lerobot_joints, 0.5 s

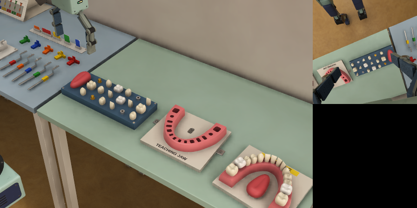R joints -41 11 -32 98 6 72 7, 457 97 324, 0 0 -100, 0 100 0, 138. Torso joints 404. Base. Camera -192 -822 1002, 57 52 -64, 68 -74 1
{"j1.pos": -40.9, "j2.pos": 11.2, "j3.pos": -32.2, "j4.pos": 98.1, "j5.pos": 6.2, "j6.pos": 72.5, "j7.pos": 7.3, "grip.pos": 100, "t1.pos": 403.9, "forward.pos": 0.0, "left.pos": 0.0, "turn_left.pos": 0.0}

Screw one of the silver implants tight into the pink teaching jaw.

{"j1.pos": -40.9, "j2.pos": 11.1, "j3.pos": -32.2, "j4.pos": 98.2, "j5.pos": 6.2, "j6.pos": 72.5, "j7.pos": 7.3, "grip.pos": 100, "t1.pos": 403.9, "forward.pos": 25.4, "left.pos": -65.2, "turn_left.pos": 3.9}
